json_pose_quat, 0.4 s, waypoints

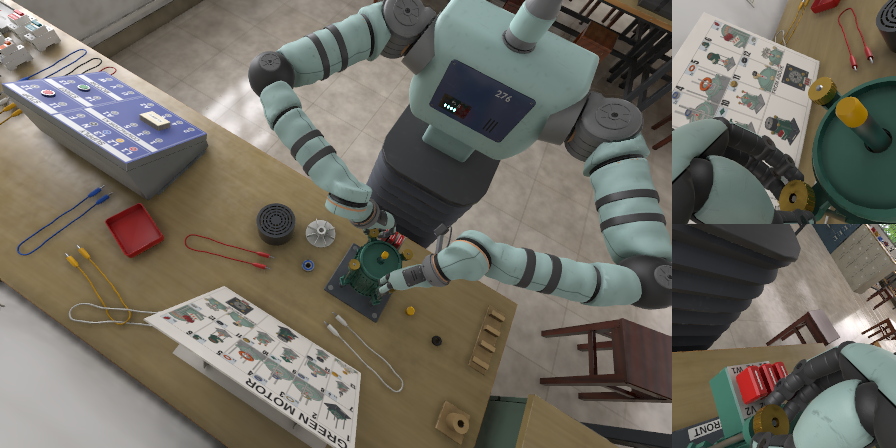R 370 -48 974, 0 -1 -100, -53 85 -1, 17, tips 14 25 104, 20 55 105, 5 55 104. L 465 51 974, -1 1 -100, -73 68 2, 17, tips 12 -25 104, 21 -55 105, 4 -54 105. Base. Camera 748 -48 1659, -45 -11 -89, -51 85 15
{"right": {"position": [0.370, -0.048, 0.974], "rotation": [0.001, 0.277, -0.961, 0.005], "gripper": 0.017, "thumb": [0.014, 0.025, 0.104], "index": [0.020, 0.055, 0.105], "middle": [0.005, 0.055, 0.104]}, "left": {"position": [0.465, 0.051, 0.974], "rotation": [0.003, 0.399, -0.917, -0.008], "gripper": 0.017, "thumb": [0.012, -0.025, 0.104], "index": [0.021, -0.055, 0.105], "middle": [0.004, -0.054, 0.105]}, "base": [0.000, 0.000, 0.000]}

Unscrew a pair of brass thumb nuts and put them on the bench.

{"right": {"position": [0.371, -0.046, 0.975], "rotation": [0.001, 0.442, -0.897, 0.002], "gripper": 0.002, "thumb": [0.014, 0.040, 0.099], "index": [0.019, 0.048, 0.103], "middle": [0.005, 0.048, 0.102]}, "left": {"position": [0.467, 0.050, 0.975], "rotation": [-0.001, 0.557, -0.830, 0.000], "gripper": 0.002, "thumb": [0.015, -0.042, 0.098], "index": [0.019, -0.047, 0.103], "middle": [0.004, -0.045, 0.102]}}
